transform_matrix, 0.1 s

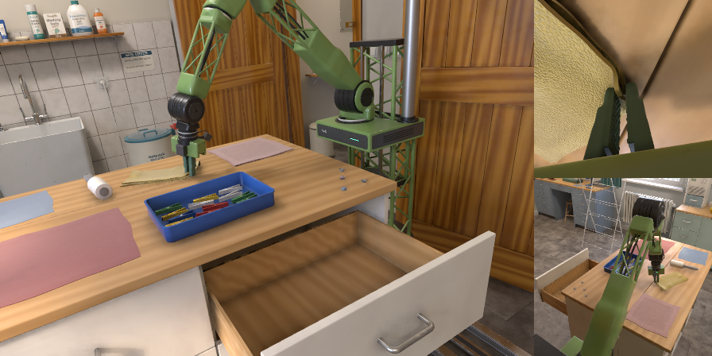R 864 67 861, 9 -13 -99, -53 84 -16, 10. Base. Camera 1147 1221 1284, -42 -83 -37, -87 48 -10
matrix: -0.846 -0.526 0.088 0.864 -0.534 0.836 -0.130 0.067 -0.005 -0.157 -0.988 0.861; gripper: 0.010
base: 0.000 0.000 0.000

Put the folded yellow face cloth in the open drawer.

matrix: -0.846 -0.527 0.083 0.867 -0.533 0.835 -0.137 0.063 0.003 -0.160 -0.987 0.857; gripper: 0.005
